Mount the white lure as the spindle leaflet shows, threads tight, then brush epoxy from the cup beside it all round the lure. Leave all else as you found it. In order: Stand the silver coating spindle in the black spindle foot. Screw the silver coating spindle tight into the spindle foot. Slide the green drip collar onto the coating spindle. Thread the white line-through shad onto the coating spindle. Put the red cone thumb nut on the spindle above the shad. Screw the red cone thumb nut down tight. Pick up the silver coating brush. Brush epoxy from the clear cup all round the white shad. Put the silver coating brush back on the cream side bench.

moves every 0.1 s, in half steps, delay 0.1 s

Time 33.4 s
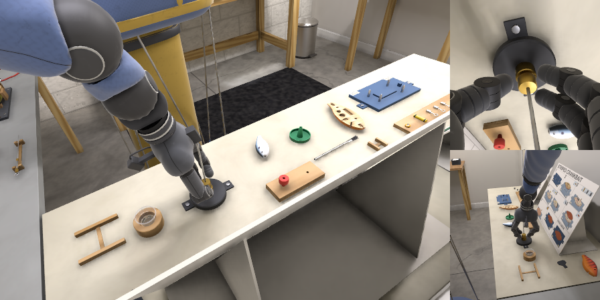C542 R478609348524595521465488593025t500475676i515523678m485523677e373471293

R509496504499388502500
R510498506499388502500e634456502
R508498506499388502500e644450509
R507496509499388502500e649450518
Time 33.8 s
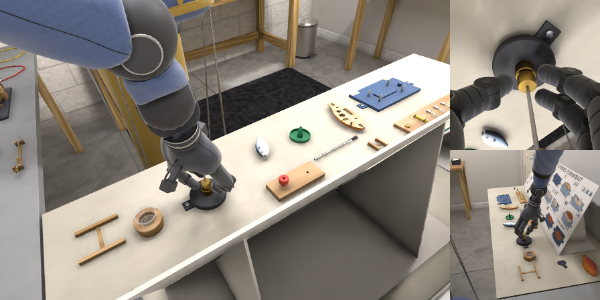C542 R479609348502595531408489538025t500475676i515523678m485523677e395462292

R507496509499388502500e651452528
R505498509499390502500e635472530
R503500510499392502500e590524518
R499498513499392502500e560554508
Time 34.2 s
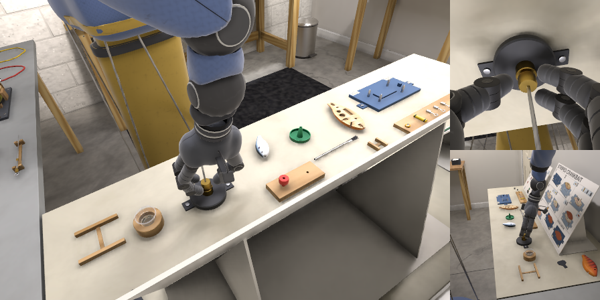C542 R479609349481595524406489468025t500475676i515523678m485523677e425453297

R497498511498388501500e571528517
R499498511496388501500
R501500512496388501500
R499496513496388501500
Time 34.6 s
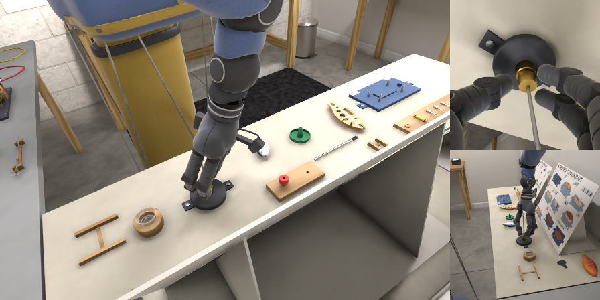C542 R479609350470595499467489406025t500475676i515523678m485523677e440457301

R496498507498394501500
R493498506498414501500e535482519
R495498504498442501500
R499496502498472501500
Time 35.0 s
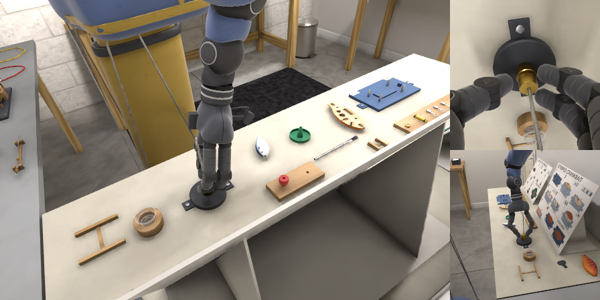C542 R479609351479595478540488409025t500475676i515523678m485523677e453452307

hold
R501498504500500500500
hold
Rt500504500i500496500m500496500
R501498504501500502500
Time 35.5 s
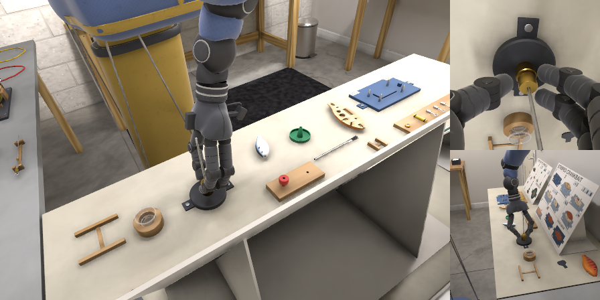C542 R478609350482595475551487415025t500475676i515523678m485523677e454451308

Rt500504500i500496500
Rt500504500i500496500m500500501
R501498502500506500500t500504500i500496500m500501500
R501498502500514500500t500504500i500496500m500501500
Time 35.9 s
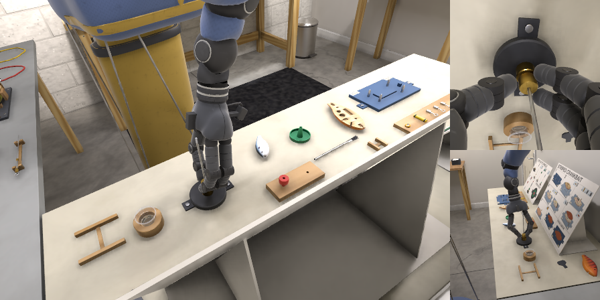C542 R478609351481595475551488415017t500480676i515518678m485520678e455451308

R502498501500526500500t500504500i500496500
R504498501500548500500t500504499i500497499m500496499
R504498501500570500500t500509496i500493497m500491497
R504498499500592500500t500514493i500490495m500487496e451520474
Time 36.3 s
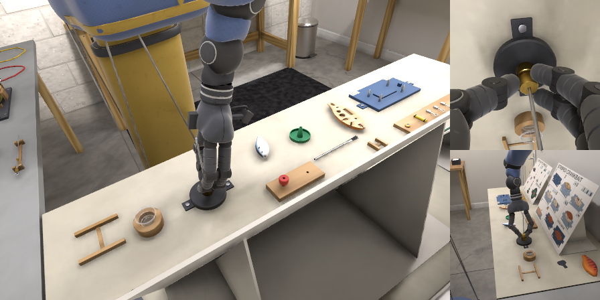C542 R479609351477595478538488408013t500483677i515515678m485521678e453453307

R503498497500606500500t500517492i500488495m500485495
R501496496500610500500t500518491i500486494m500484494
R499496496500610500500t500520490i500485493m500483493
R497496497500612500500i500485493m500483493e390538463
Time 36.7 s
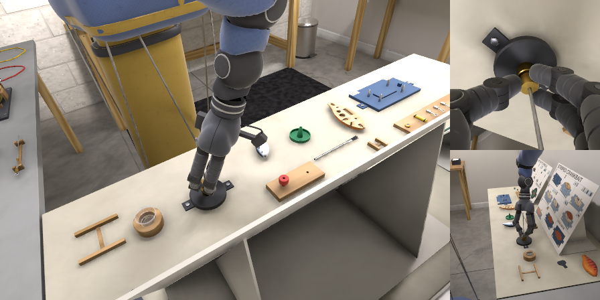C542 R480610350468595501461488409009t500485675i515514677m485519677e440458301

R497496497500612500500
R495496497499610498500
R493496498499612498500e356548476
R492496500500612500500
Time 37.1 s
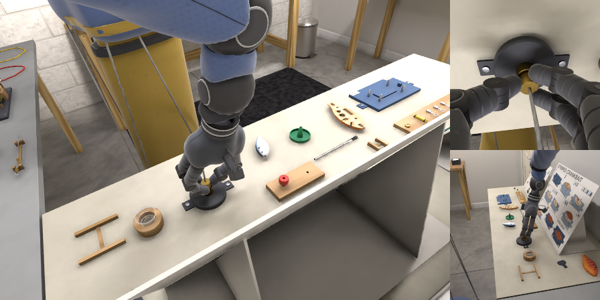C542 R480610349479595523407487467008t500485675i515513677m485518677e415467294

R490496503500612500500
R490496503499612498500e355542501
R491496505499612498500e367540508
R491496507499610498500e381536513
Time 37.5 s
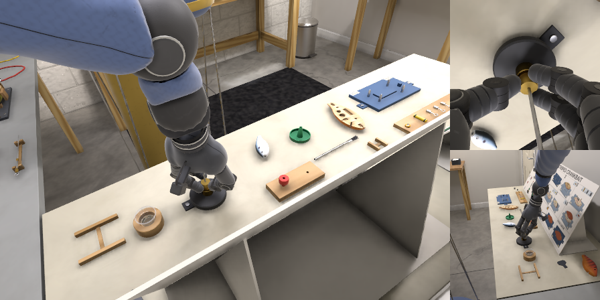C542 R479609348503595531412487546008t500485675i515513676m485518677e386476292

R492496508499606498500
R494496510499602498500
R494496510499598498500e446528515
R497496511499592498500
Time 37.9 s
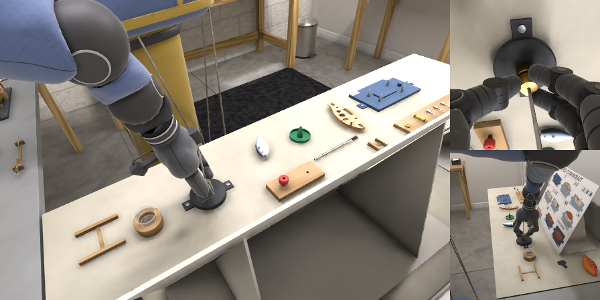C542 R478609348524595520471488595008t500485675i515513676m485518677e365484295

R499496511500586500500
R499496511500582500500
R501496510498574501500
R503496510498568499500
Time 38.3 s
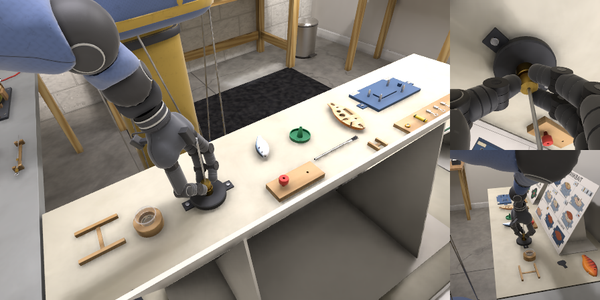C542 R477609348531595501535487593008t500485675i515513676m485518677e363488296

R503496510498566499500
R503496510498564501500
R504496507498560501500
R504496507498558501500
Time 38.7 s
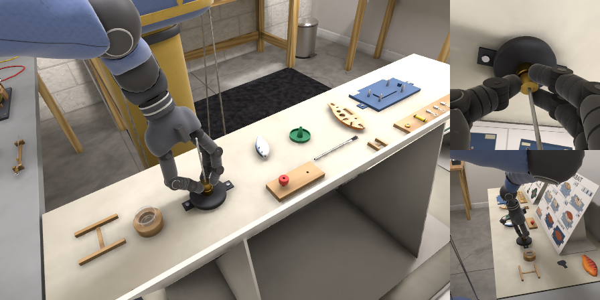C542 R477610349528595486575487565008t500485675i515513676m485518677e375491294

R504496507498558501500e598490493
R506496507498558501500e607484497
R506496507498558501500e608480501
R508496506499558502500e619458504
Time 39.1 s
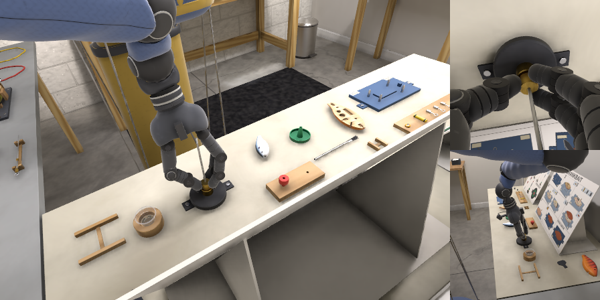C542 R477610350520595476595487527008t500485675i515513676m485518677e395490293

R508496506499558502500e637426513
R508496506498558501500e634412518
R507496504498550501500t500521490i500487495e608424522
R505494503498530501500
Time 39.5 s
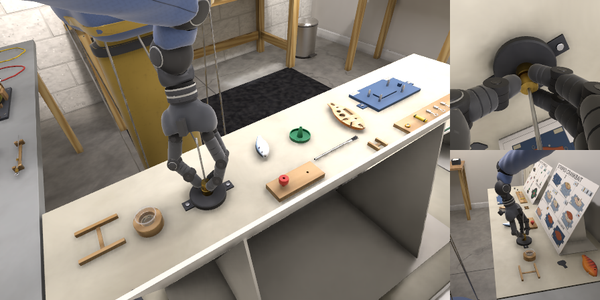C542 R477610350509595470599488490008t500485675i515513676m485518677e423477295

hold
hold
R502496501
Rt500515493i500491496m500488496
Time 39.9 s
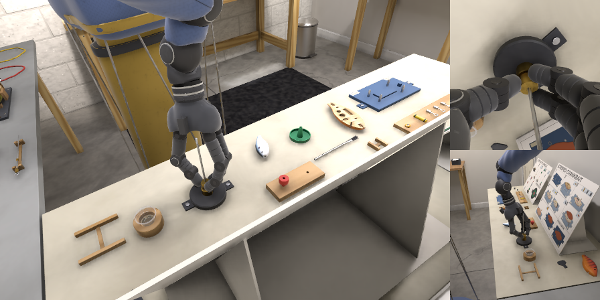C542 R477610350503595469595488471008t500485675i515513677m485518677e431472297

R502496501500496500500t500504498i500497499m500497499
R502496501500494500500t500499500i500501500m500501500
R502496501498486501500t500498500i500502500m500502500e489496497
R501496502498476501500t500497500i500504500m500504500
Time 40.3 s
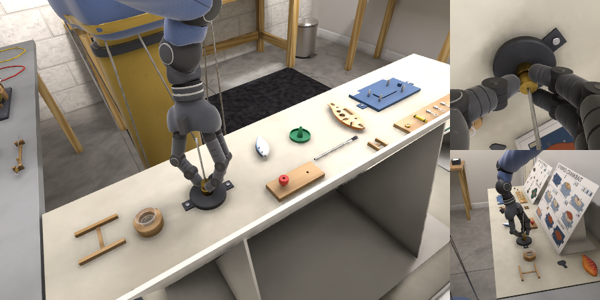C542 R477610350503595469595488472010t500484676i515513677m485518677e430472297

R500496500500456500500t500497500i500505500m500504500
R498498499500440500500
R496498499500436500500m500499500e393510480
R496496501500436500500t500498500i500502500
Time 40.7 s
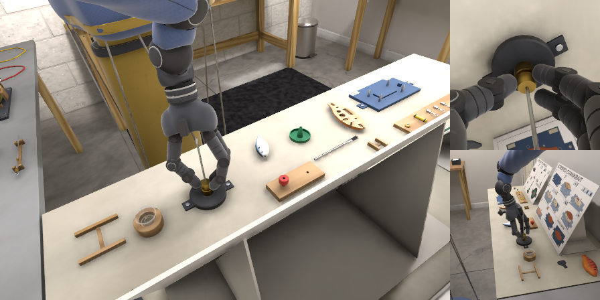C542 R478609350510595471599488495018t500480676i515517677m485522677e420472294

R500496500500438500500i500503500m500499500
R500496500499440498500t500498501i500503501e371516493
R499496498501440498500t500498501i500503501m500501501
R499496498502438499500m500502501e376510504
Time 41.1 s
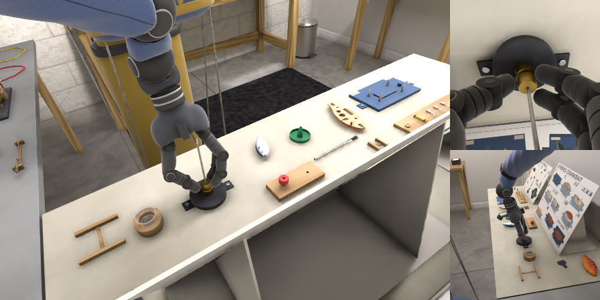C542 R477610349521595478591489539020t500478676i515520677m485521677e399474292

R499498498502438499500
R499498498501436498500t500499500e402504507
R501496498501432498500
R502496499502428499500
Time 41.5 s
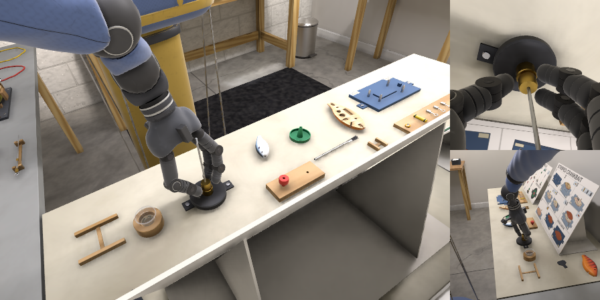C542 R477610349529595491561488578024t500476677i515522678m485523678e379475292

R503494497500424500500e448488508
R503498497500418500500
R504498499502414499500
R504500501502406499500e514476498
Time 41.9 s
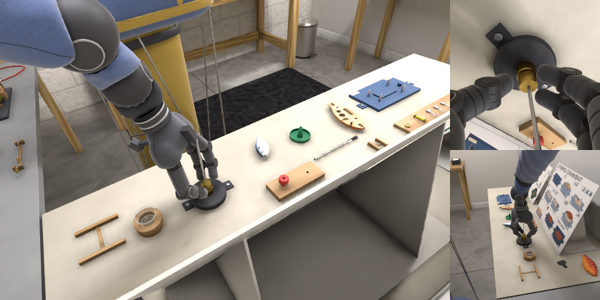C542 R477609348530595506518488598025t500476677i515522678m485523678e370473294

R508496498502402499500
R510494499500396500500e573464494
R509496502501392502500e600460495
R509496504501388502500e620454497
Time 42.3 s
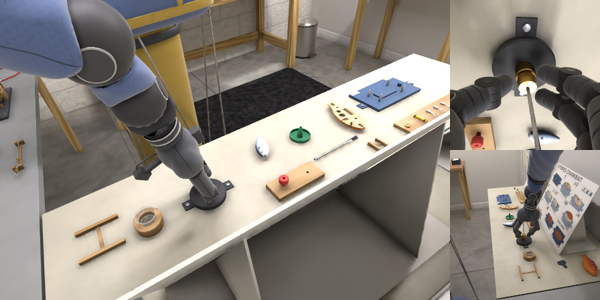C542 R478609348520595525451488586025t500476677i515522678m485523678e379467293

R509496504500388500500e633456506
R508498506498388501500e643454514
R506498507498388501500e655448525
R505496511499390502500e650452532
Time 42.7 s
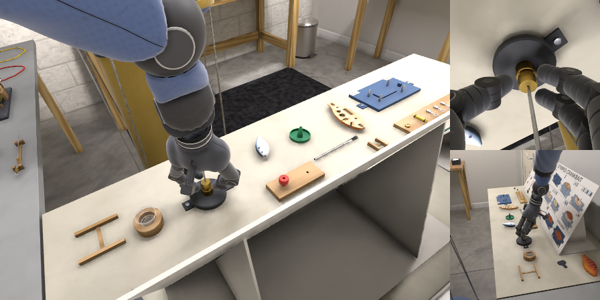C542 R479609348493595531401488512025t500476677i515522678m485523678e406457294

R505496509499390502500e625484529
R501498510499392502500e577542514
R501498510498390501500e561548510
R499500511498388501500e579514523
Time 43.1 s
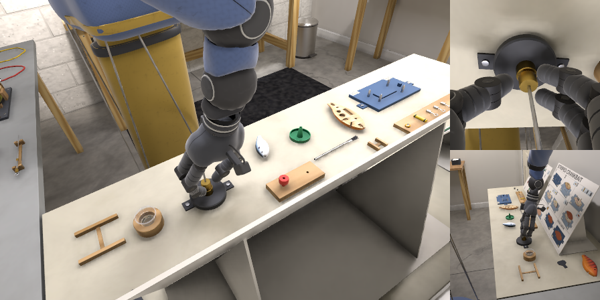C542 R480609349472595516423489437025t500476677i515522678m485523678e431455299

R499498513498386501500e593486536
R499498513498388501500e565502525
R496498509498390501500e539508514
R493500506498400501500
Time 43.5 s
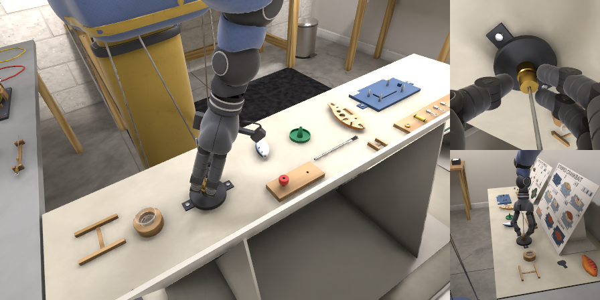C542 R479609350470595491494489401025t500476677i515522678m485523678e446456304

R495498504498420501500
R497496505498450501500
R499496504500478500500
R501498504
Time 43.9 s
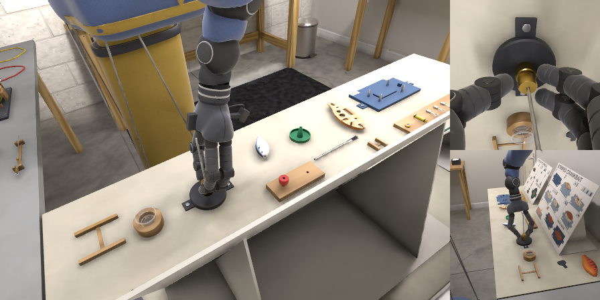C542 R478610350479595476547489413025t500476677i515522678m485523678e452455306

hold
hold
hold
R499496504498502499500t500505500i500497501m500496500
R499496502498506499500i500496501m500495500
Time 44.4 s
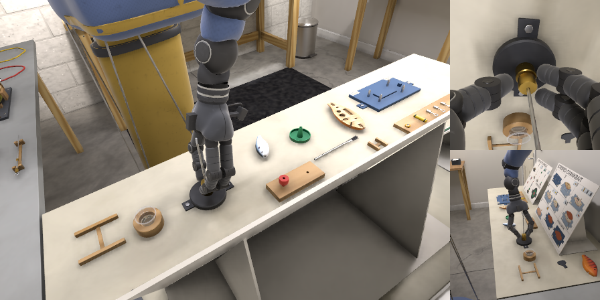C542 R479610350481595475552489415025t500476677i515522678m485523678e452454306

R501498502498512499500t500505500i500495500m500495500
R501498502500522500500t500505500i500494500m500495500
R502498501500542500500t500505500i500494500m500498500
R504498501500566500500t500503499i500497499m500497499
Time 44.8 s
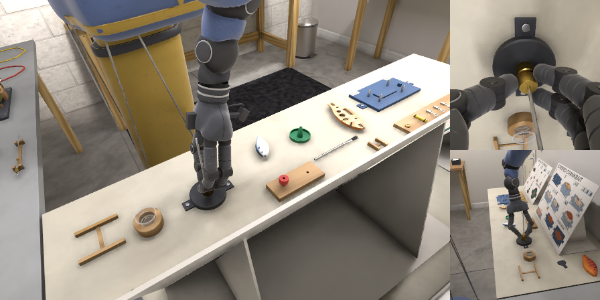C542 R478609350479595476544487411014t500481677i515517678m485519679e451455306

R504498501500588500500t500510496i500494497m500492497e459516478
R503498497500602500500t500516492i500489494m500485494
R503498495499610498500t500519490i500485493m500482492
R501496496499614498500t500521490i500484493m500481492
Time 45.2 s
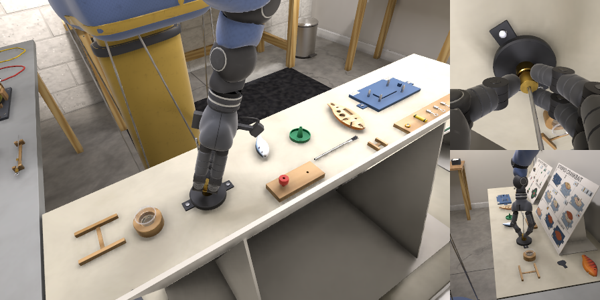C542 R479610350469595492486487402010t500484676i515515678m485518678e444459302

R498496494501612498500t500522489i500483493m500480492e391538466
R496496495501612498500
R495496497501610498500
R493496498502612499500e363542478
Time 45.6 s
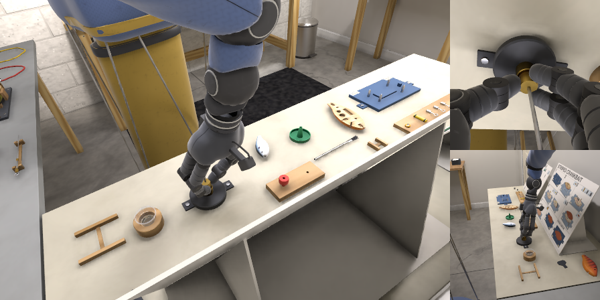C542 R480610349474595517417488445008t500485676i515514677m485516678e421467295

R493496498500612500500
R492496500499612498500
R490496501499610498500
R490496503501612498500e365540509
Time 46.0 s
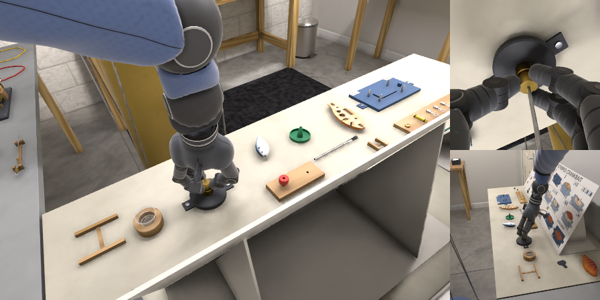C542 R479609348495595530404488523008t500484676i515513677m485516678e393476292

R491496505499610498500e377536514
R491496505499606498500e395534517
R491496507499602498500e416532518
R494496508499598498500i500486494e438530515
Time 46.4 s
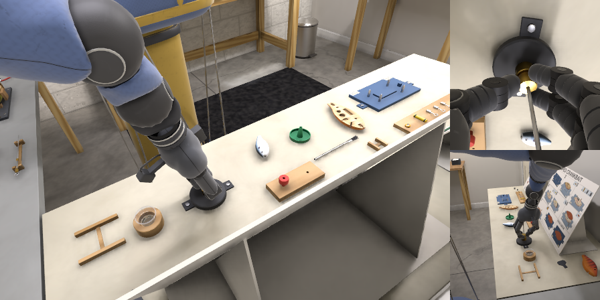C542 R478609348519595524451488586008t500484676i515513677m485516678e369484294

R494496508499594498500e458526512
R496496507499588498500e481520507
R496496509498582499500
R498496509498576499500e515528500
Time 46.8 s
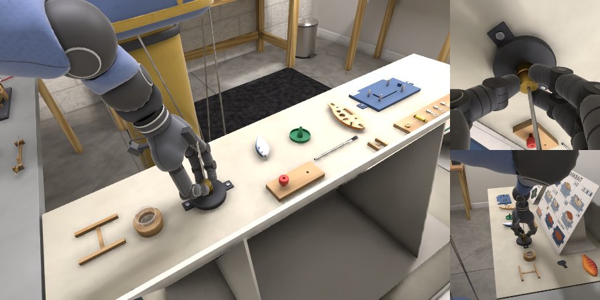C542 R478609348531595507518487598008t500484676i515513677m485516678e361489296

R498496509498568499500
R500496508498566501500
R500496508498564501500
R502496508498560501500e577498487
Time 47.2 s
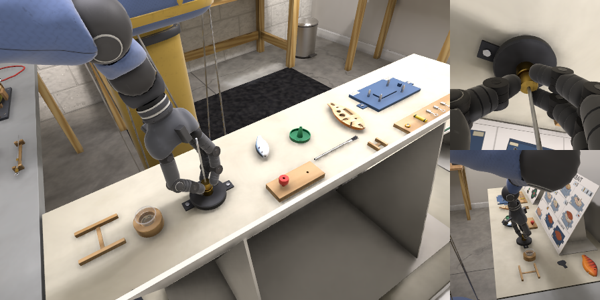C542 R477609349530595490565488575008t500485676i515514677m485516678e369494295

R502496508498558501500e588492488
R502496508498556501500e595492492
R502496508498558501500e600492493
R504496507498558501500e613476497
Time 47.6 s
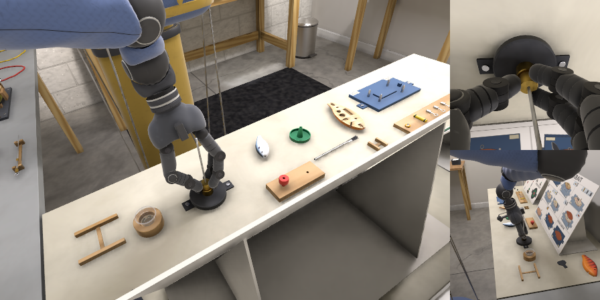C542 R477610349523595478591487540008t500484676i515514677m485516678e387493293

R504496507498560501500e631444500
R506496507500560500500e638416509
R506496507501558502500e638400519
R506496507501556502500
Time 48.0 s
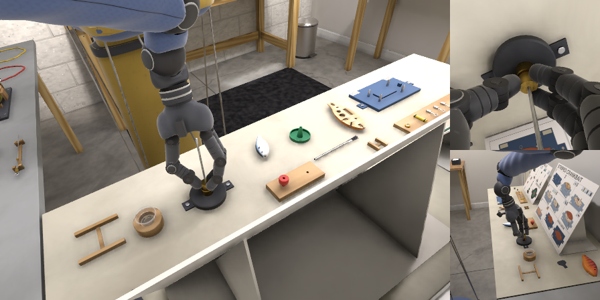C542 R477610350513595470599486498008t500484676i515513677m485516678e414483294

R505496505499538502500e574448519
R501496504500516500500
hold
R501496502500500500500
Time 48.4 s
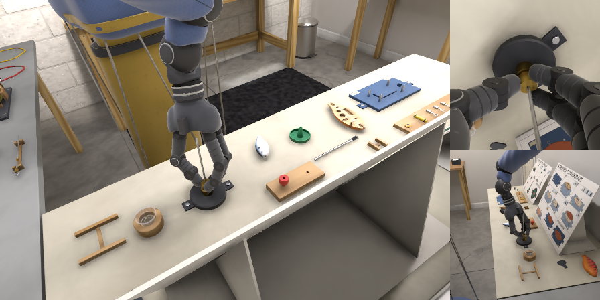C542 R477610350503595468595487471008t500484676i515513677m485516678e432471297

hold
hold
R503496503498498501500t500514494i500491497m500488495
R501496504500494500500t500502499i500498499m500498499
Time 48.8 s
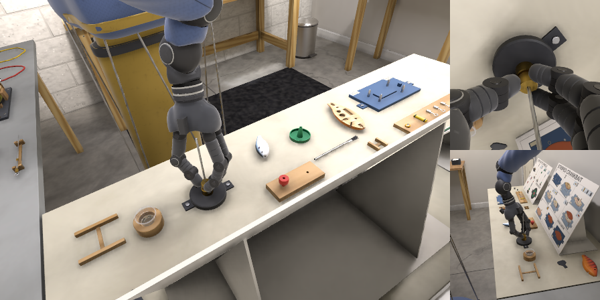C542 R477610350503595468595487471008t500484676i515513677m485516678e432471297

R501496504500488500500t500499500i500501500m500501500
R499496502500478500500t500498500i500503500m500502500
R498498501500460500500t500497500i500504500m500504500
R498498499500444500500t500495500i500506500m500505500
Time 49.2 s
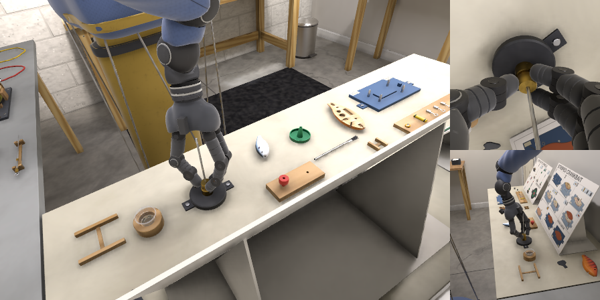C542 R477609350506595469597487480012t500482676i515515677m485518678e429471297

R496498499498440501500t500494500i500506501m500505500e403510480
R496496499500440500500t500496500m500503500
R498496501500440500500e377510483
R499496498500440500500i500502500
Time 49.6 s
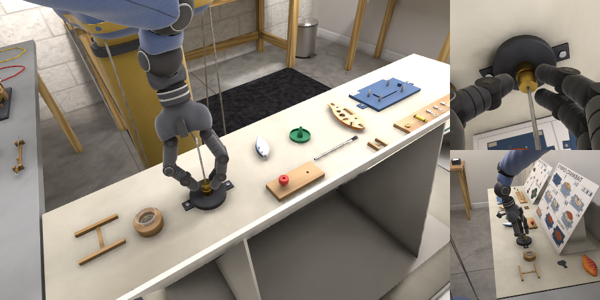C542 R477609350517595473597488521024t500476676i515521678m485523678e412473293

R500498500500440500500
R499498498502442499500i500501500e373514500
R499498498502442499500
R499496498502440499500e396504506
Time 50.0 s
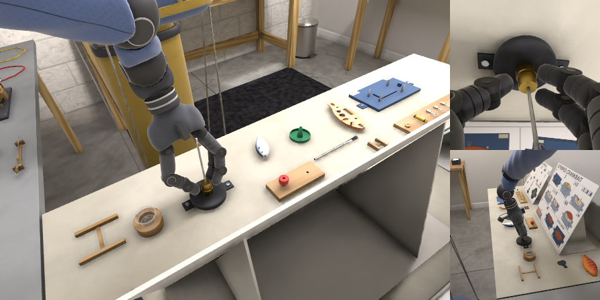C542 R477609349526595481582489557025t500475676i515523678m485523678e390475292

R499498498502434499500
R502498499502430499500e424496509
R502498499502428499500
R503496497502420499500e460484505
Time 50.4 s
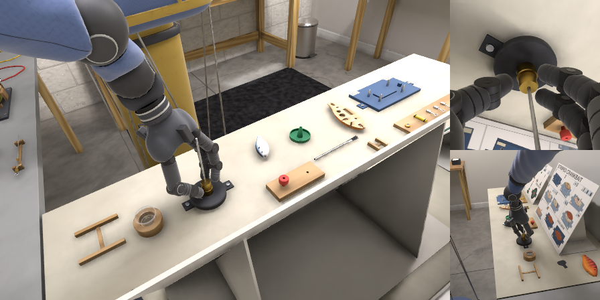C542 R477609349531595497542489590025t500475676i515523678m485523678e374475293

R503496497502414499500
R505496496500408500500e510476499
R508498498501404502500
R510496499501398502500e567466494
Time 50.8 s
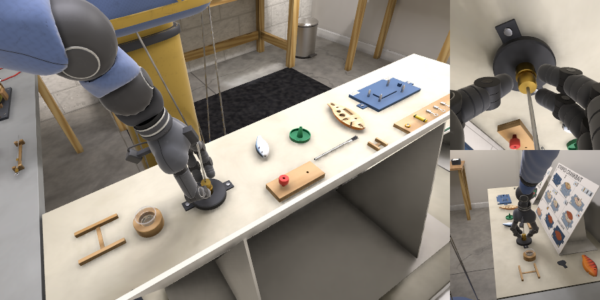C542 R478609348527595516482489598025t500475676i515523678m485523678e372470293

R507496502501394502500e592456495
R509496502501388502500
R507498504499388502500
R508498506499388502500e640454510
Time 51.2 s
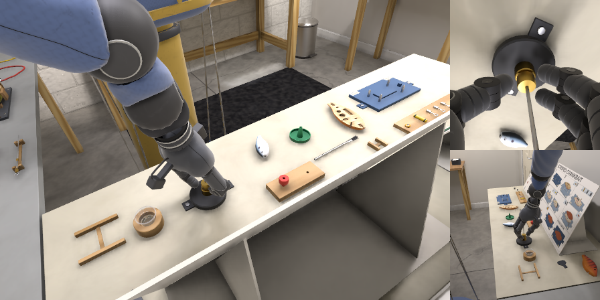C542 R479609348508595530418489556025t500475676i515523678m485523678e390462292

R507498509499388502500e653448521
R508496508499388502500e652450530
R507496509499390502500e624486527
R503498512497392503500e579540513
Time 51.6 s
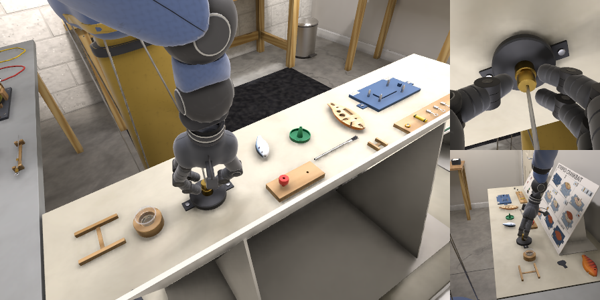C542 R479609349483595526403489478025t500475676i515523678m485523678e420452296

R499500511497392503500e565550511
R497500511499388502500e566540515
R499496511499386502500e572512521
R499498513496388501500
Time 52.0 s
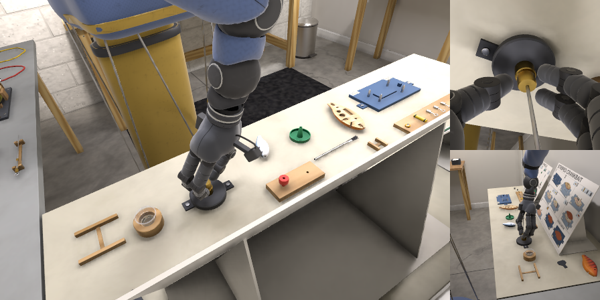C542 R479609350470595505449489415025t500475676i515523678m485523678e436458299

R499498511496388501500
R496498509498394501500
R495498505498414501500
R497498503498440501500
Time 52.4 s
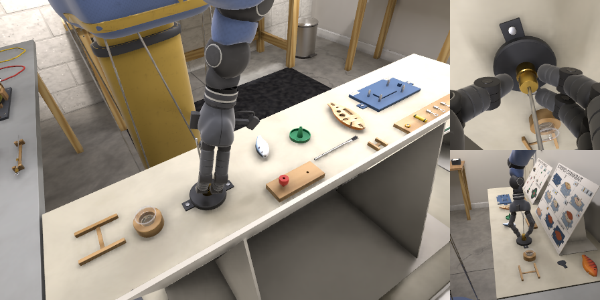C542 R479609351475595481526488404025t500475676i515523678m485523678e450455305

R499498502498470501500
hold
hold
Rt500501500i500498500m500498500
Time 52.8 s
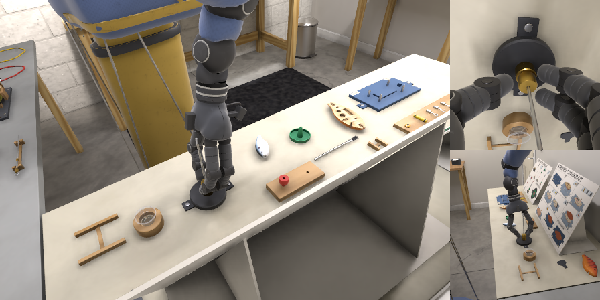C542 R478609350482595474552487416025t500475676i515523678m485523678e453454307

R501498504502500501500t500504500i500495500m500495500
R499498504502502501500m500495500
R499498502500506500500t500504500i500495500m500495500
R501496502498512501500t500504500i500495500m500499500
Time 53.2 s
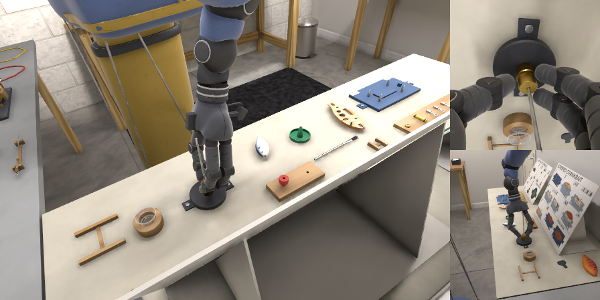C542 R479609351481595475552488415020t500478676i515520678m485521678e452454306

R502496501500522500500t500504500i500495500e496500499
R505498503500544500500t500504501i500500499
R504498501500566500500t500501500i500499499m500498499
R504498499500588500500t500508496i500492497m500490497
